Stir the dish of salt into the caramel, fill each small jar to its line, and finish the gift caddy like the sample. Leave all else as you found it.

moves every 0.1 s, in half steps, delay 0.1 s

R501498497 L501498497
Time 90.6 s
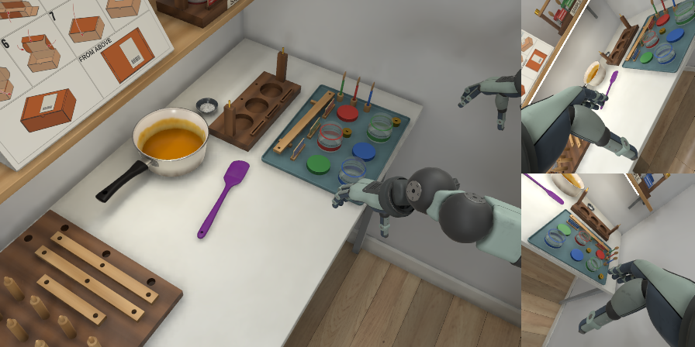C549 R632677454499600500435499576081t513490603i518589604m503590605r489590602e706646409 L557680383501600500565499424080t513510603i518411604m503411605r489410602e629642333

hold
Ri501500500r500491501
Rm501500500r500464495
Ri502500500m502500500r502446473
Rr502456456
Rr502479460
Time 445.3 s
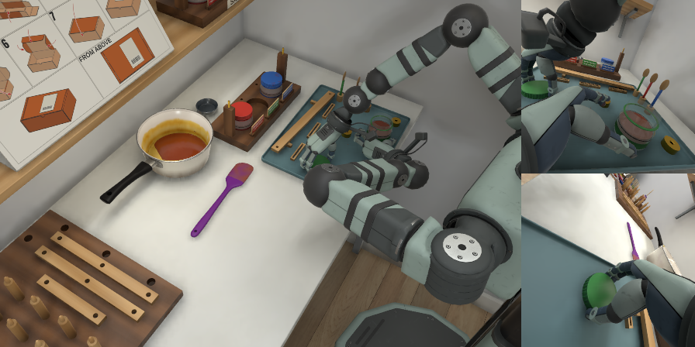C549 R548737468499600499412499452057t513505604i520574605m505574605r491534554e616638480 L591729488526539588596500472080t513508604i520414606m505414605r492466555e542689408

R501490497i498483499r500500498 L499498498
R501472497r500500498 L496500497
R504448500500504500500
R512426505500508500500r500500498
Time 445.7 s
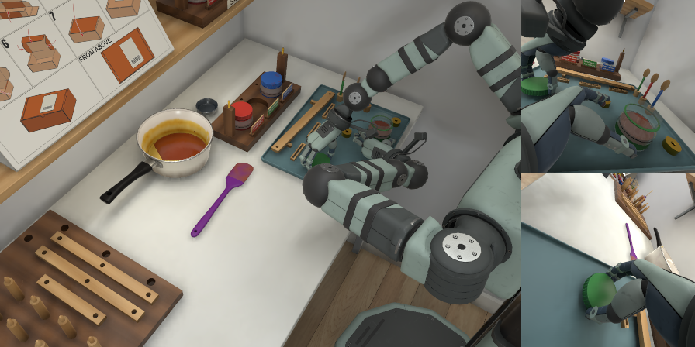C549 R548734468500600499412500452056t513505605i520574605m505574605r491534551e617636479 L590730488526539588596500472080t513508604i520414606m505414605r492466555e541688408

R522412511500514500500e553446493
R532406517502518499500 L501498497
R540410524500524500500r500501498
R546422528500530500500
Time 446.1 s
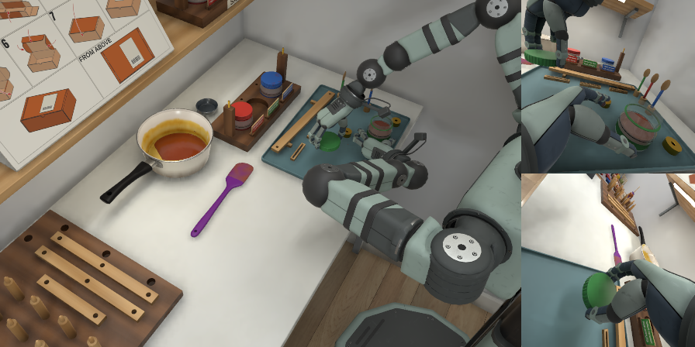C549 R553715472500600500407500462056t513505605i520574605m505574605r491534549e628624477 L590730488526539588596500472080t513508604i520414606m505414605r492466555e541688407

R551448532500534500500
R553474535500536500500
R555496536500536500500r500501499
R555508536502536499500
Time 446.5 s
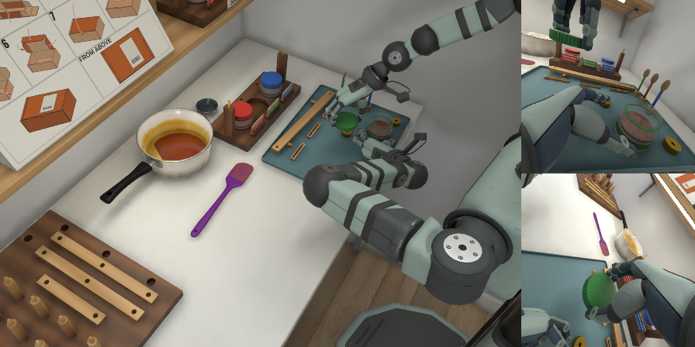C549 R564706479499600499401499487056t513505605i520574605m505574605r491535548e643615474 L590730488526539588596500472080t513508604i520414606m505414605r492466555e541688407

R555514536502536499500
R557514535502536499500
R556514534500536500500
R554514535500536500500
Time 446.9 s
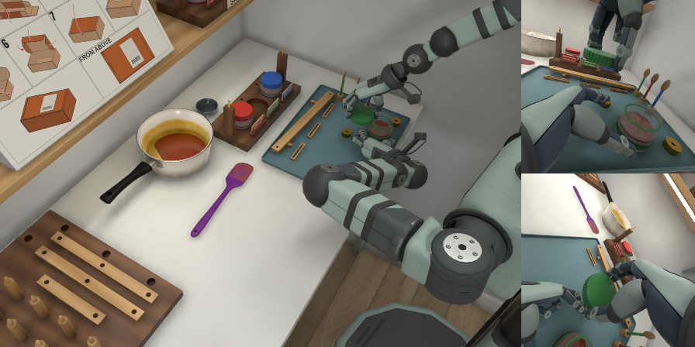C549 R574709487499600500401499511056t513505605i520574605m505574605r491536547e651613474 L590730488526539588596500472080t513508604i520414606m505414605r492466555e541688407

R555514536500536500500
R555514536502536499500
R554518533502534499500
R550524530500532500500
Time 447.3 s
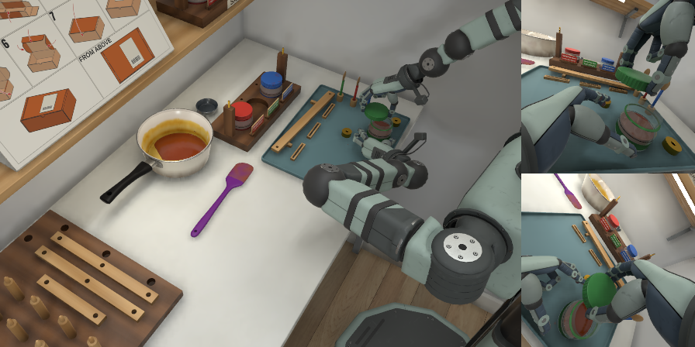C549 R588712496499600500408499540056t513505605i520574605m505574605r491536547e657613474 L590730488526539588596500472080t513508604i520414606m505414605r492466555e541688407

R534528521500522500500
R515530508501510497500
R504520498
hold
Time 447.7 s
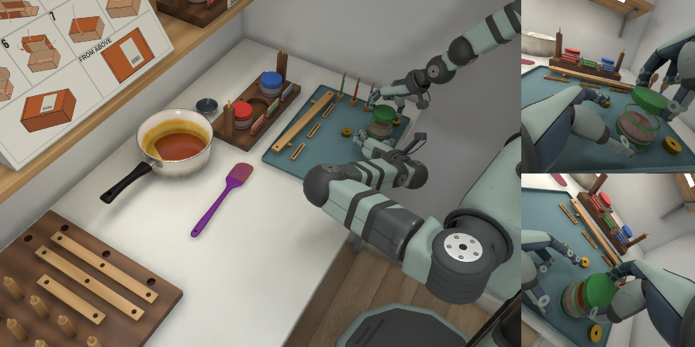C549 R594719500500600500415500552056t513505605i520574605m505574605r491536547e657614476 L590730488526539588596500472080t513508604i520414606m505414605r492466555e541688407

hold
R501498497
hold
hold
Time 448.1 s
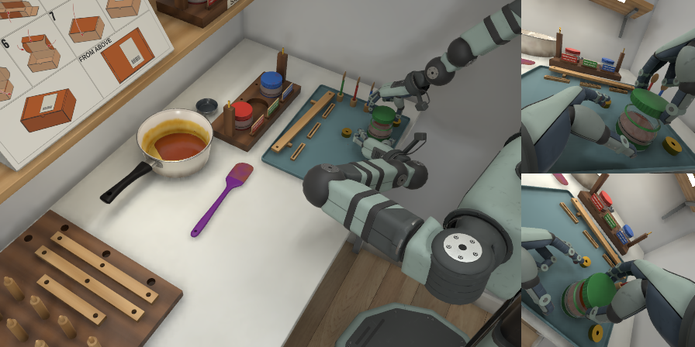C549 R594719500500600500414500552056t513505605i520574605m505574605r491536547e657615477 L590730488526539588596500472080t513508604i520414606m505414605r492466555e541688407

hold
hold
hold
hold
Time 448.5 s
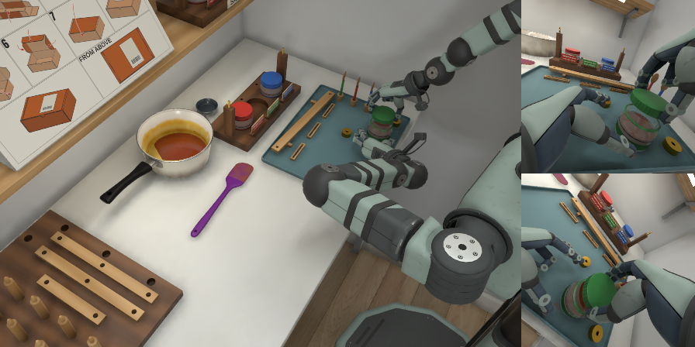C549 R593719500500600500414500552056t513505605i520574605m505574605r491536547e657615477 L590730488526539588596500472080t513508604i520414606m505414605r492466555e541688407

hold
hold
hold
hold
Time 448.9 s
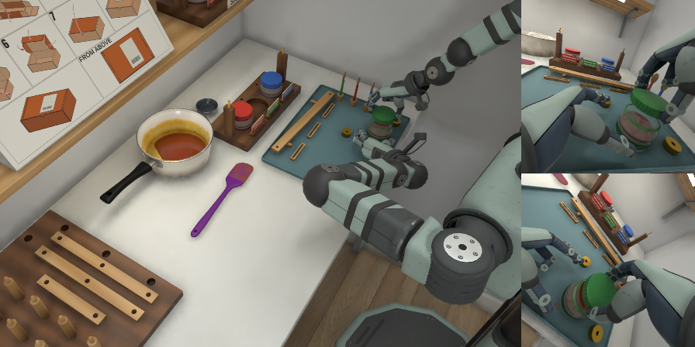C549 R594719500500600500414500552056t513505605i520574605m505574605r491536547e657615477 L590730488526539588596500472080t513508604i520414606m505414605r492466555e541688407

hold
hold
hold
hold
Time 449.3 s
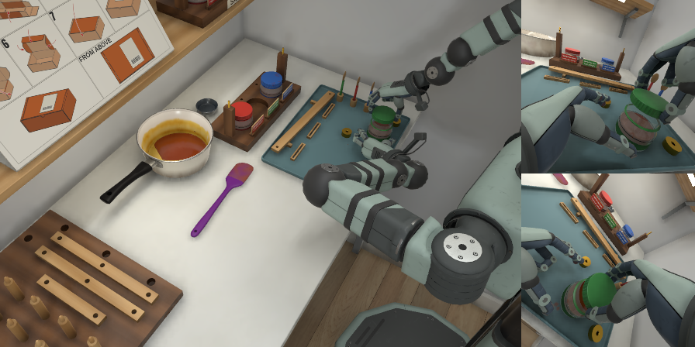C549 R594719500500600500414500552056t513505605i520574605m505574605r491536547e657615477 L590730488526539588596500472080t513508604i520414606m505414605r492466555e541688407

hold
hold
hold
hold
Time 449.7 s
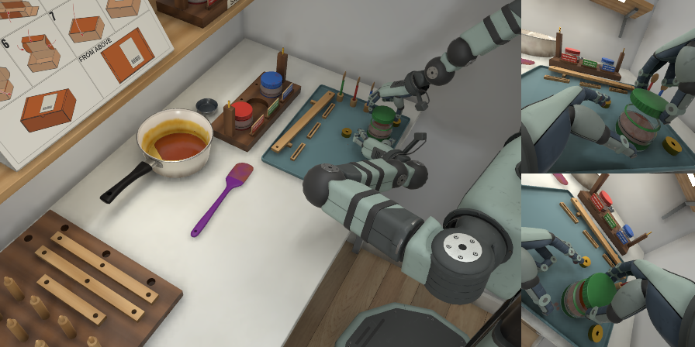C549 R594719500500600500414500552056t513505605i520574605m505574605r491536547e657615477 L590730488526539588596500472080t513508604i520414606m505414605r492466555e541688407

L512504519502500499500
L522508538
L523512540
L516512535
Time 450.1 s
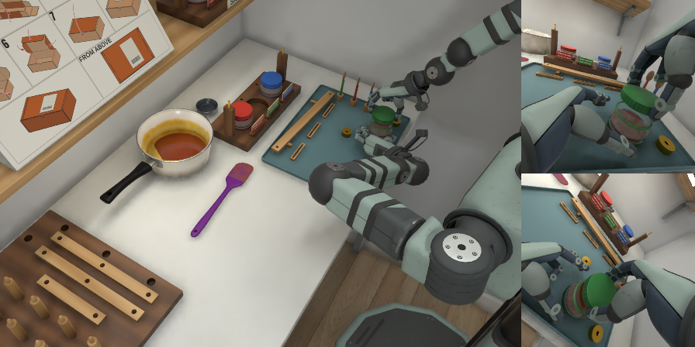C549 R593719500500600500414500552056t513505605i520574605m505574605r491536547e657615477 L593731493526539588596500472080t513508604i520414606m505414605r492466555e544690410

L511512530
L508512528
L506506515
L502502504
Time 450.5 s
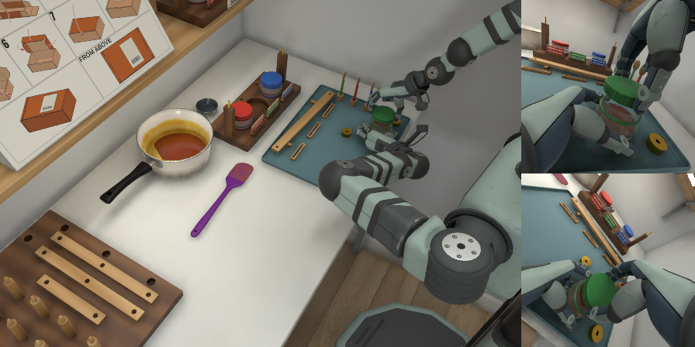C549 R593719500500600500414500552056t513505605i520574605m505574605r491536547e657615477 L595734500526539589596500472080t513508604i520414606m505414605r492466555e550692413

hold
hold
hold
Lm500501500
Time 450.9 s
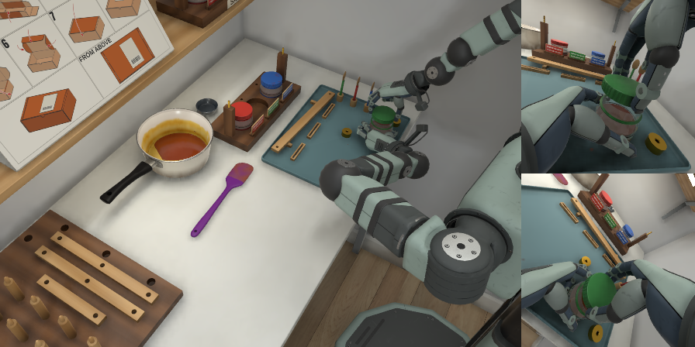C549 R594719500500600500414500552056t513505605i520574605m505574605r491536547e657615477 L595734500526539588596500472080t513508604i520414606m505414605r492466555e551692414

Lt500496501i500502500m500505500
Li500503500
Lt500495500i500502499m500505500
Lt500496500i500499499m500505500
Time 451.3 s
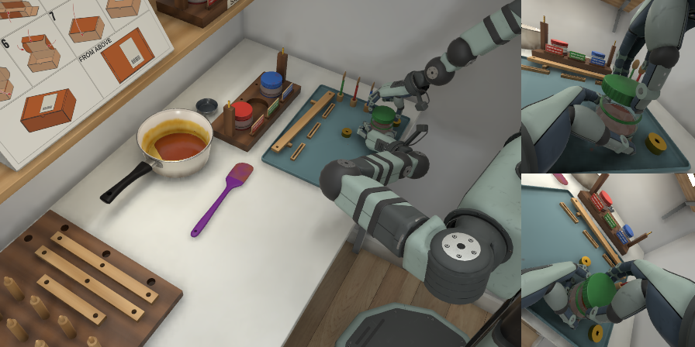C549 R594719500500600500414500552056t513505605i520574605m505574605r491536547e657615477 L595734500526539588596500472073t513505605i520419607m505418605r492466555e551692414

Li500493498m500505500
Lt500501500m500505500
Lm500505500
Lm500505500
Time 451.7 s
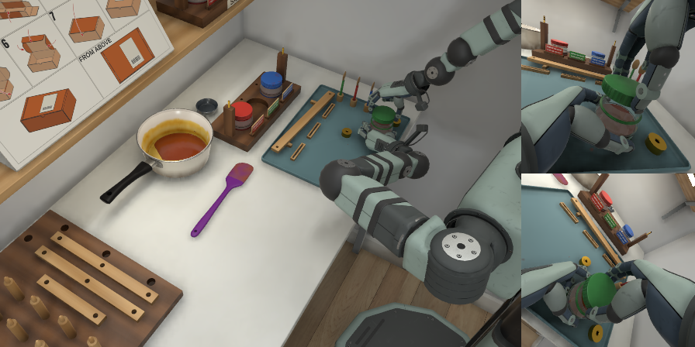C549 R594719500500600500414500552056t513505605i520574605m505574605r491536547e657615477 L595734500526539588596500472071t513503605i520415606m505424605r492466555e551692414

Rt501531495r500501500 Lm500505500
Lt500496501i500501500m500502500
Lt501480501i500508502m500508499r500500499
Lt502464498i499516503m500515497r500500497
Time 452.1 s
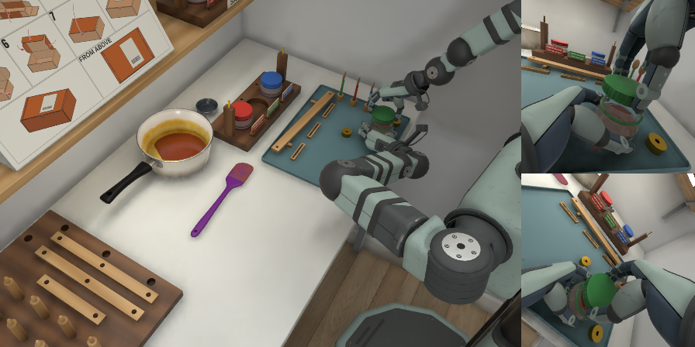C549 R593719500500600500414500552056t512505605i520574605m505574605r491536547e657615477 L595734500526539588596500472069t513503605i520416606m505427605r492466555e551692414

Lt502459495i499517502m499520495
Lm499521495
Lt502461494i499514501m499522495r500500498
Lt502460494i500514501m500521495r500500498
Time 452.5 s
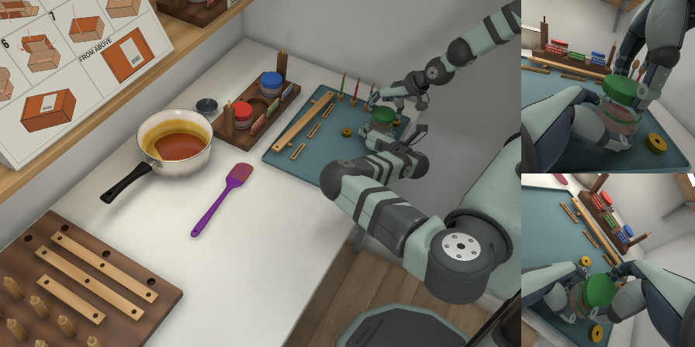C549 R593719500500600500414500552056t512505605i520574605m505574605r491537547e657615477 L595734500526539589596500472062t513499605i519422607m505427605r492466552e551692414

Li500513501r500500498
hold
Lm499519495r500499498
hold
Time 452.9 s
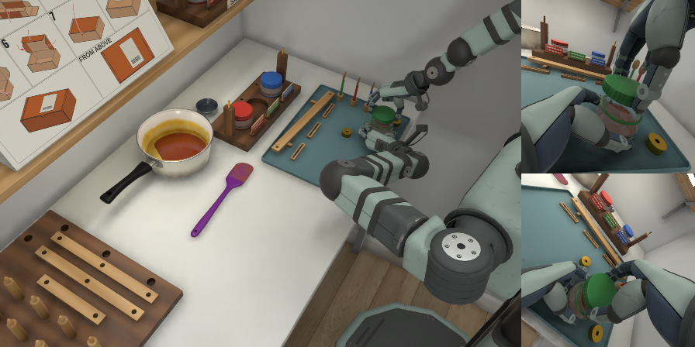C549 R594719500500600500414500552056t512505605i520574605m505574605r491537547e657615477 L595734500526539589596500472062t513500605i519423608m506428605r492466550e550692414

hold
L501498497r500499498
R501498497501500502500
R503500496
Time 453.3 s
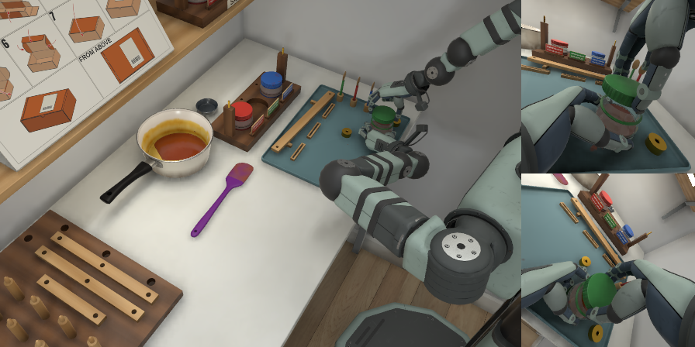C549 R593719500500600500414499552056t512505605i520574605m505574605r491537547e657615477 L595734500526539589596500472062t512500605i519423608m505428605r492465548e550692414

R504502495501500502500
R505504493501500502500
R503504494501500502500t503531495
R501502497
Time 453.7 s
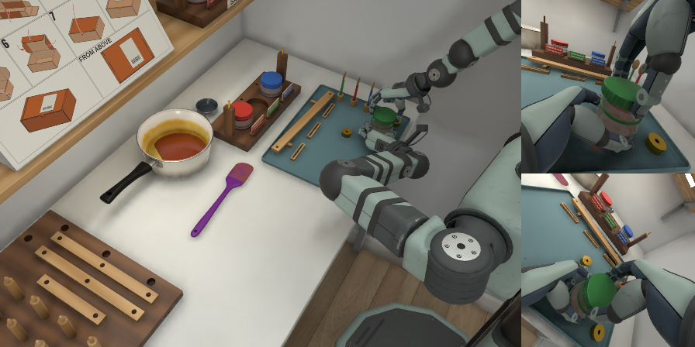C549 R594720499498600501414498552056t512505605i520574605m505574605r491537547e657615477 L595734500526539589596500472062t512500605i519423608m505428605r492464547e551692414

R500502500
R500502500
R500504500
R498504501
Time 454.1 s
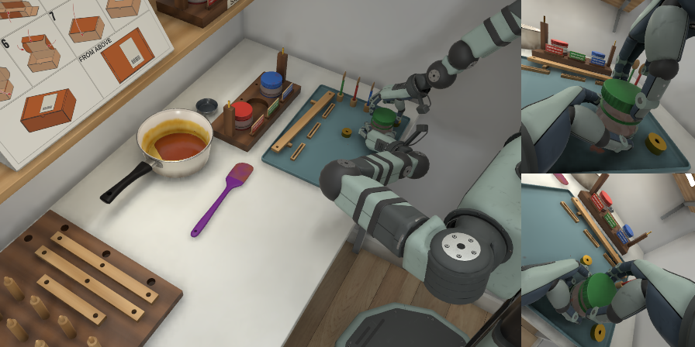C549 R594721500498600501414498552056t512505605i520574605m505574605r491537547e657616478 L595734500526539589596500472062t512500605i519423608m505428605r492464547e551692414

R498502501
R498502501
hold
R501502497
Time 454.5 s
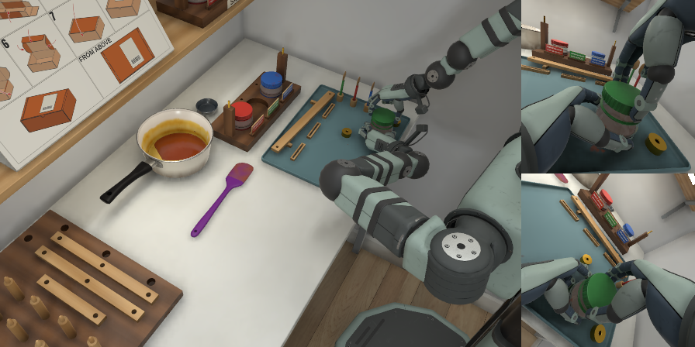C549 R594722501498600501414498552056t512505605i520574605m505574605r491537547e657616479 L595734500526539589596500472062t513500605i519423608m505428605r492464547e550692414

R502504495
R502504495
R500504496
R500506496
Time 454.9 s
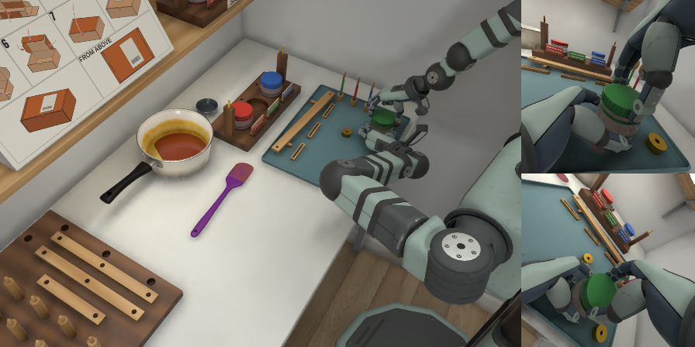C549 R594723500498600501414498552056t512505605i520574605m505574605r491537547e656617480 L595734500526539589596500472062t512500605i519423608m505428605r492464547e550692414

R500506496
R501498497
hold
hold
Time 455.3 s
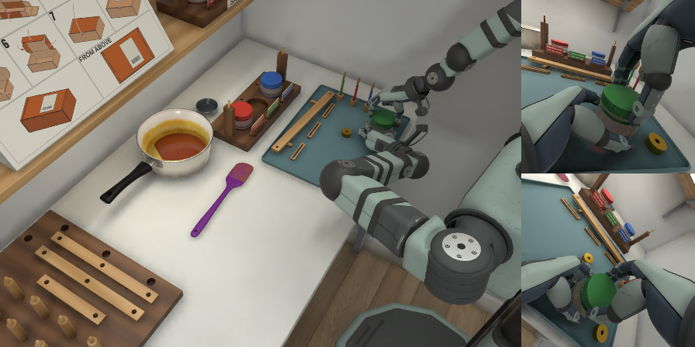C549 R594723500498600501414498552056t512505605i520574605m505574605r491537547e656617480 L595734500526539589596500472062t512500605i519423608m505428605r492464547e550692414

hold
hold
Rt504531495
hold
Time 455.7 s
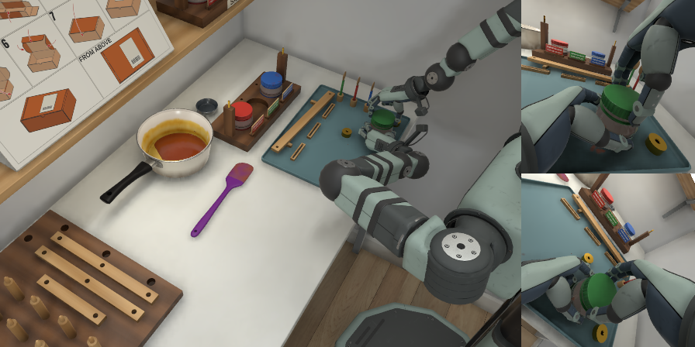C549 R594723500498600501414498552056t512505605i520574605m505574605r491537547e656617480 L595734500526539589596500472062t512500605i519423608m505428605r492464547e550692414

hold
R500498496500522500500 Lt502459494i500511501r500499500
R500500496500546500500
R497500495500566500500e426490467 L498498496
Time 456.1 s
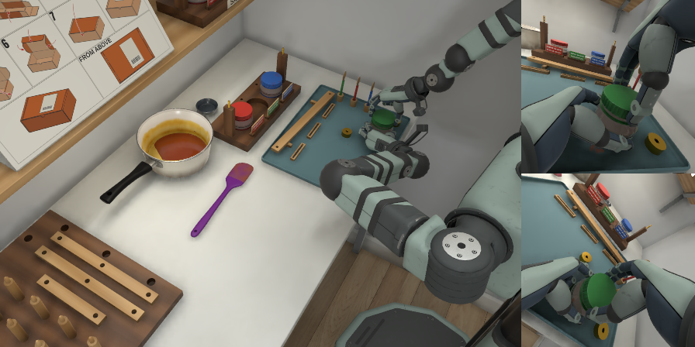C549 R594723501498600501420498561056t512505605i520574605m505574605r491537547e654616479 L596734500526539588596500472062t512500605i519423608m505428605r491464547e550692414

R498500496502580499500e414500466
R499500498502590499500
R499498498502594499500
R499498498503596501500
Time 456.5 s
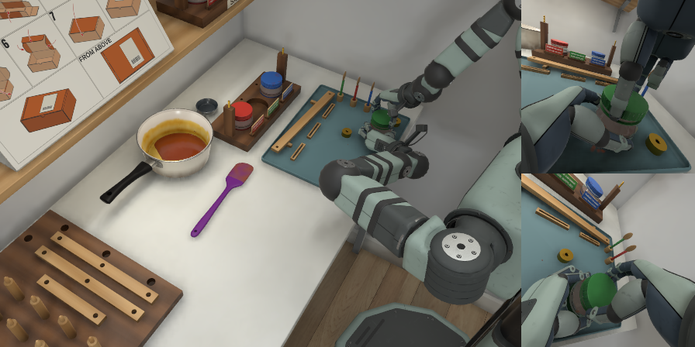C549 R594723500499600501467499594056t512505605i520574605m505574605r491537547e636615469 L595734500526539588596500472062t512500605i519423608m505428605r491463547e550692414

R499500498503596501500
R502500499500594500500
R502498499500594500500
R502500499502592499500
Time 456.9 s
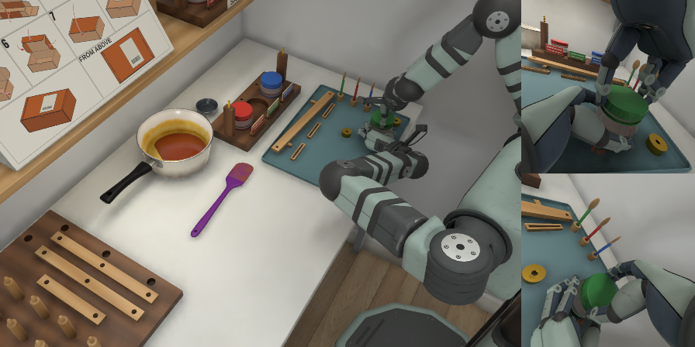C549 R594723501500600502527499596056t512505605i520574605m505574605r491537547e620619460 L595734500526539589596500472062t512500605i519423608m505428605r491463547e550692414

R500500500502592499500
R502500499500594500500
R502500499500590500500
R502500499500576500500
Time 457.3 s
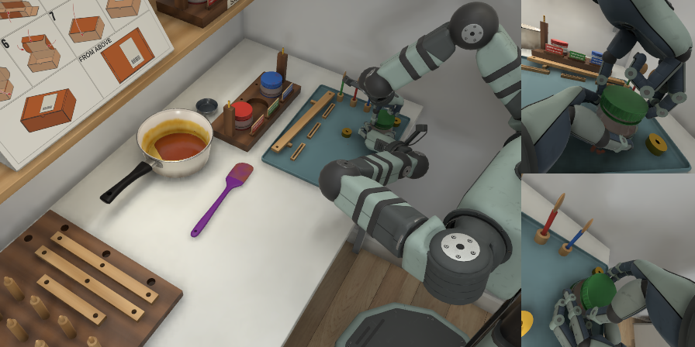C549 R594724501501600501582499557056t512505605i520574605m505574605r491537547e612627462 L595734500526539588596500472062t512500605i519423608m505428605r491463547e550692414

R504500498500558500500
R504500498500546500500
R502500499499540498500
R502500499499526498500
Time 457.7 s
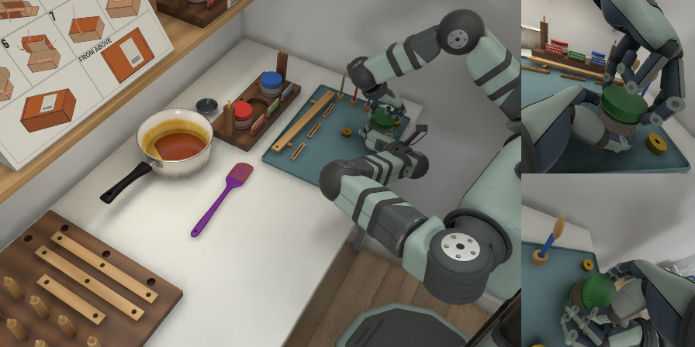C549 R594724501501600500600499509056t512505605i520574605m505574605r491537547e609634467 L595734500526539588596500472062t512500605i519423608m505428605r491463547e550692414

R501500497
hold
hold
hold
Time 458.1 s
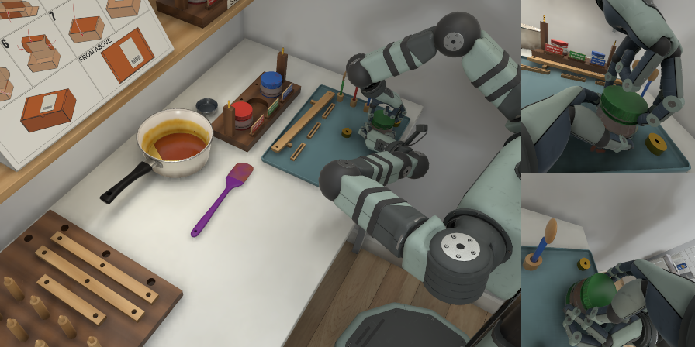C549 R594724501502600500600498501056t512505605i520574605m505574605r491537547e608636468 L595734500526539588596500472062t512500605i519423608m505428605r491463547e550692414

hold
Rt503521498i498489500m500490499
Rt501505500i499497500m500498500
Rt500499500i500501500m500501500
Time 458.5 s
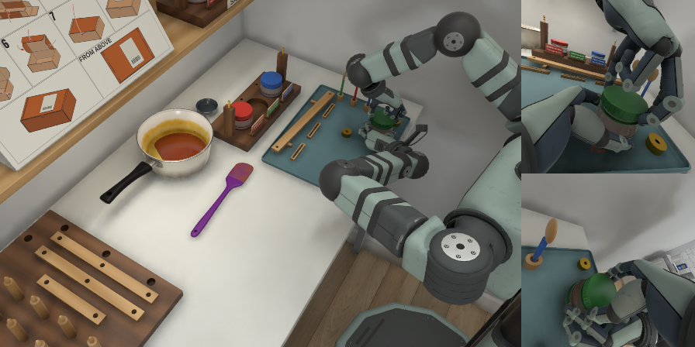C549 R594724501502600500600498501057t512505605i520574606m505574605r491537547e608636468 L595734500526539588596500472062t512500605i519423608m505428605r491463547e550692414

R502500499502494499500
R501500497502474499500t500499500i500501500m500501500
R503498496500450500500i500501500m500501500
R503498496500422500500t500497500i500504500m500504500
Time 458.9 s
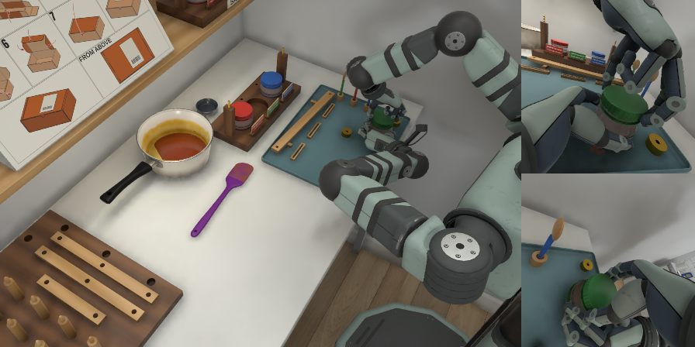C549 R594724501502600500600498510061t512502604i520575605m505576605r491537547e608635467 L595734500526539589596500472061t512500605i519423608m505428605r491463547e550692414

R503498496500402500500t500493500i500506500m500506500r500499503
R502498495500394500500t500494500m500505500r500498505
R502498495501392502500t500498500i500502500m500502500r500498505
R501498497501392502500r500499505
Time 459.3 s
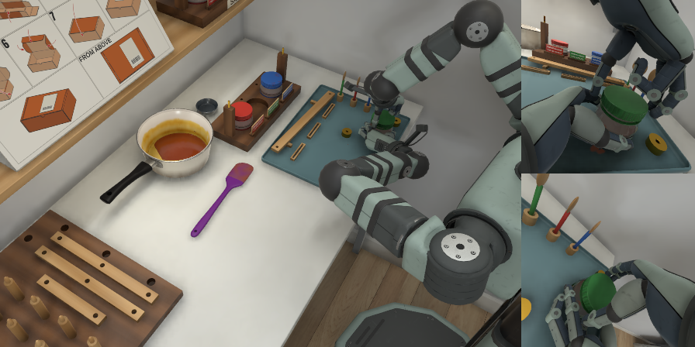C549 R594724501502600501564498577073t512496604i520581606m505581605r491535550e613625461 L595734500526539589596500472061t512500605i519423608m505428605r491463547e551692414

R502498499500394500500r500499504
R502500499500392500500
R500500500499394503500
R500498500499402503500
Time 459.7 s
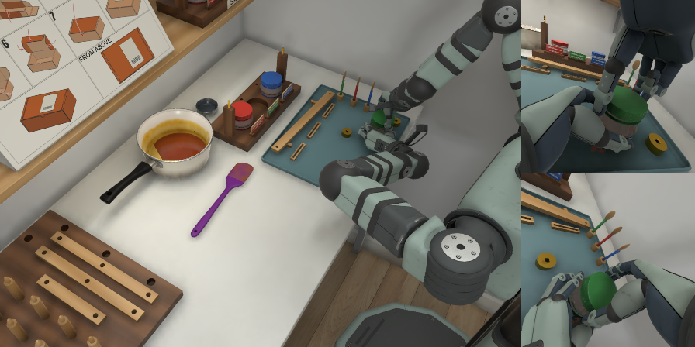C549 R594724500500600502490498600071t512497604i520581606m505581605r491534555e624617460 L595734500526539589596500472061t512500605i519423608m505428605r491463547e550692414

R502498499500410500500
R502500499502422499500
R500498500503436501500
R499498498500448500500
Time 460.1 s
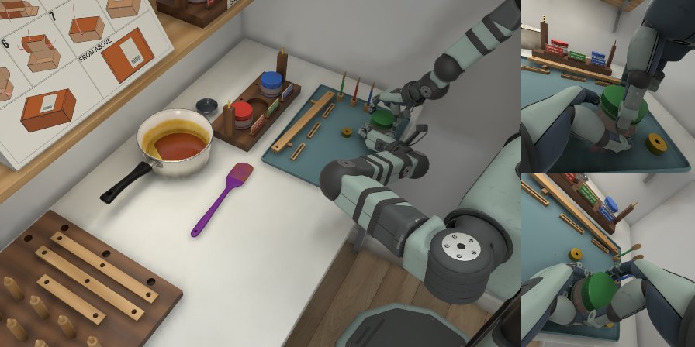C549 R595724500498600501435498576071t512497604i520581606m505581605r491534555e645615475 L595734500526539589596500472061t512500605i519423608m505428605r491463547e550692414

R499498498500450500500
R501500497500462500500
R501498497500480500500 Li499510501m500519496
hold
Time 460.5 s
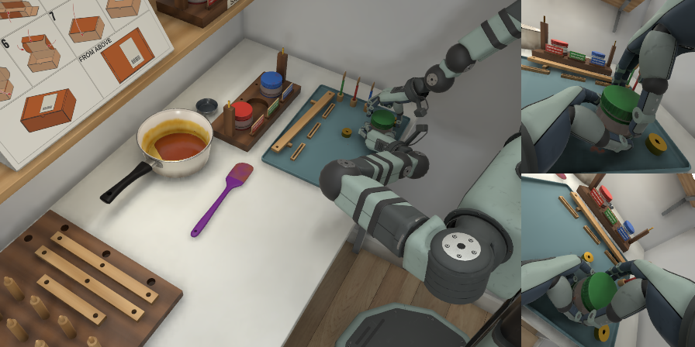C549 R594724501498600501416498554071t512497604i520581606m505581605r491534555e659620483 L595734500526539589596500472061t512500605i519423608m505428605r491463547e550692414

R501498497502500499500
hold
hold
hold
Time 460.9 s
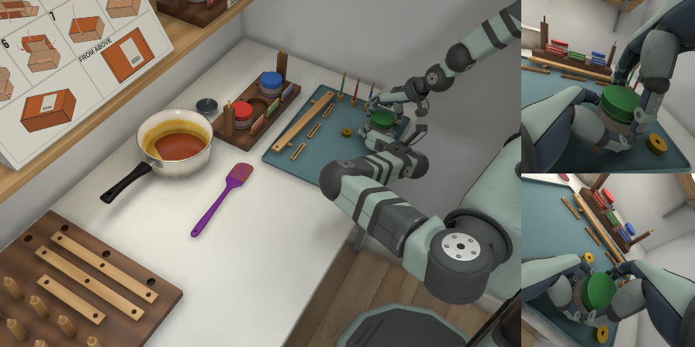C549 R594724501498600501414497551071t512497604i520581606m505581605r491534555e660620483 L595734500526539588596500472062t512500605i519423608m506428605r491463547e550692414

Rt500501500m500499500
Rt500505500i500496500m500495500
hold
Rt500505500i500496500m500495500
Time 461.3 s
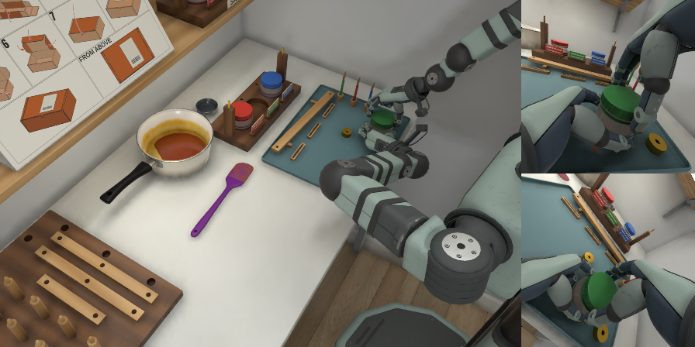C549 R594724501498600501414498551066t513500605i520579606m505578605r491534555e660620483 L595734500526539588596500472062t512499605i519423608m506428605r491463547e550692414

Rt500505500i500496500m500495500
Rt500505500i500496500m501500500
Rt500501500i499500500m501500500
Rt501513500i499494501m500493500r500500499
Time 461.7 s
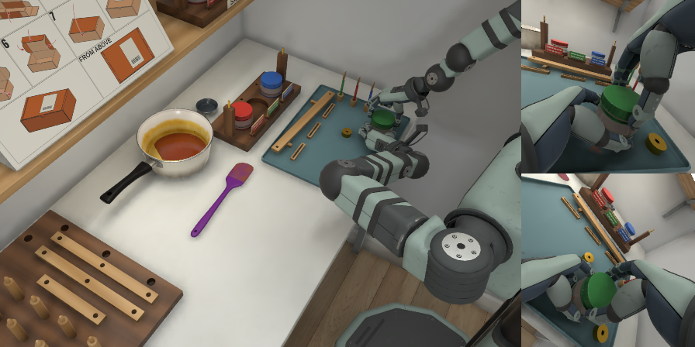C549 R594724501498600501414498552060t513504604i520576605m505577605r491534555e660620483 L595734500526539588596500472061t512499605i519423608m506428605r491463547e550692414

Rt502529496i499486500m499484498r500500498
Rt503541491i499479499m499478496
R500498496500502500500i499479498r500500498
R500498496500518500500t503540489i498478497m500478495r500500498
